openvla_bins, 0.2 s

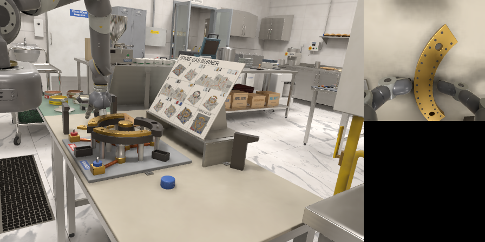R -375 30 1287, -11 94 33, -48 -34 81, 40, tips 0 -32 157, 30 125 157, 0 31 160, -30 124 157. Base. Camera 405, 8 -96 -27

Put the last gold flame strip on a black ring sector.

128 128 128 128 128 128 28 128 134 128 128 128 128 128 122 128 128 128 128 128 128 128
